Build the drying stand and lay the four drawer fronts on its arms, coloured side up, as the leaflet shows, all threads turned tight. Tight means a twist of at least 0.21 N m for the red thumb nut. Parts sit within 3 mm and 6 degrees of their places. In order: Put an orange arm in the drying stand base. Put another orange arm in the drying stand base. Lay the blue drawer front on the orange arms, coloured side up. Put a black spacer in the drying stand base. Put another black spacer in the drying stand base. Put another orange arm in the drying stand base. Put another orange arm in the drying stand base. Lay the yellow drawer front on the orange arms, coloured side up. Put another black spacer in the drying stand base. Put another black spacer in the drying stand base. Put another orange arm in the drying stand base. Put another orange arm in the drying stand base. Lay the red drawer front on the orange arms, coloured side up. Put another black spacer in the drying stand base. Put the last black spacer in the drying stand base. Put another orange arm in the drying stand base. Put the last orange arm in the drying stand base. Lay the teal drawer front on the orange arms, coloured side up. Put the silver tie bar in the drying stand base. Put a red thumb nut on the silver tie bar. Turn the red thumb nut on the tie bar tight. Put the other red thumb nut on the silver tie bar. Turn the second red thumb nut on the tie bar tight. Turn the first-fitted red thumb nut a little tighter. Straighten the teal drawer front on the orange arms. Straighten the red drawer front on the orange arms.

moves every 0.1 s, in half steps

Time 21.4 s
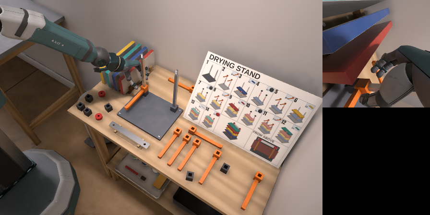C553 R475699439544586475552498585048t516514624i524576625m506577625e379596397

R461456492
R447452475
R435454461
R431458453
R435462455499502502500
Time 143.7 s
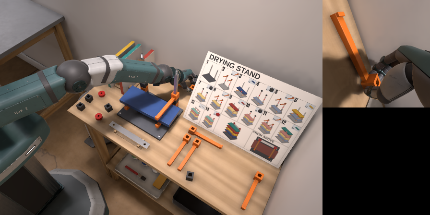C553 R535715443550586488543488589019t515530624i523564625m506564624e433631379

R498468499t503528489i498484495
R497458497t503527490i498485495m500488495
R495446496t503525491m500489496
R486430491t503524491i499486495
R473414485t503524492i499486496m500490496
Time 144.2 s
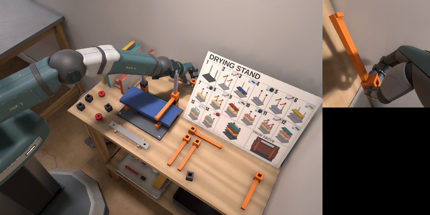C553 R534702443550586488543488589019t515530624i523564625m506564625e432619378

R465402478t503523492i498487496
R460396474i498487496
R458396473497500501500t503523492i498488496
R458394475
R458396475497500503500
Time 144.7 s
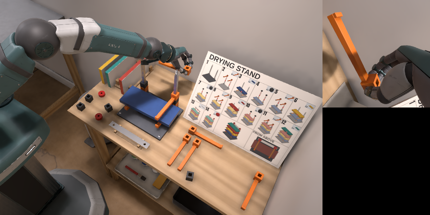C553 R524676437550586488542488590019t515529624i524564625m506564625e423592372

R458394473
R456394473497500501500
R456396473
R449402468497498501500
R439414461
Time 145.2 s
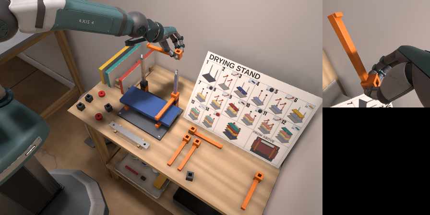C553 R512650430550586487542490590019t515529624i524564625m506564625e409573363

R427446454
R418492449497498503500
R420536450
R426566456
R435584461497498501500
